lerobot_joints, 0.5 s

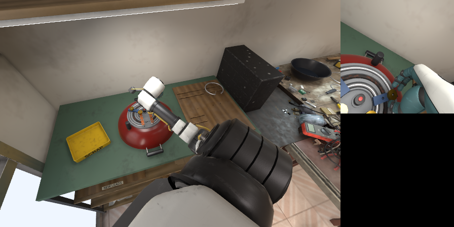R joints 10 27 98 0 -82 48, 469 -449 138, 0 0 -100, 69 -72 0, 28, tips 15 26 125, 24 68 125, 6 68 125, -10 39 65, -21 39 58. Torso joints 455. Base. Head -51 51. Camera 38 -64 732, 40 -49 -78, -78 -63 0
{"j1.pos": 10.3, "j2.pos": 26.9, "j3.pos": 97.9, "j4.pos": 0.2, "j5.pos": -82.2, "j6.pos": 47.6, "grip.pos": 29, "thumb_x.pos": 15.0, "thumb_y.pos": 25.6, "thumb_z.pos": 124.7, "index_x.pos": 23.9, "index_y.pos": 68.1, "index_z.pos": 125.4, "middle_x.pos": 5.9, "middle_y.pos": 68.1, "middle_z.pos": 125.2, "ring_x.pos": -10.1, "ring_y.pos": 39.5, "ring_z.pos": 65.4, "little_x.pos": -21.3, "little_y.pos": 38.6, "little_z.pos": 58.4, "t1.pos": 455.0, "forward.pos": 0.0, "left.pos": 0.0, "turn_left.pos": 0.0, "pan.pos": -51.0, "tilt.pos": 50.9}

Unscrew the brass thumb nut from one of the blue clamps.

{"j1.pos": 28.7, "j2.pos": 14.4, "j3.pos": 72.3, "j4.pos": -25.0, "j5.pos": -105.2, "j6.pos": 91.0, "grip.pos": 28, "thumb_x.pos": 15.4, "thumb_y.pos": 26.0, "thumb_z.pos": 124.7, "index_x.pos": 23.9, "index_y.pos": 67.7, "index_z.pos": 125.4, "middle_x.pos": 5.9, "middle_y.pos": 68.0, "middle_z.pos": 125.2, "ring_x.pos": -9.9, "ring_y.pos": 40.4, "ring_z.pos": 66.0, "little_x.pos": -21.1, "little_y.pos": 39.0, "little_z.pos": 58.6, "t1.pos": 455.0, "forward.pos": 0.0, "left.pos": 0.0, "turn_left.pos": 0.0, "pan.pos": -51.0, "tilt.pos": 50.9}
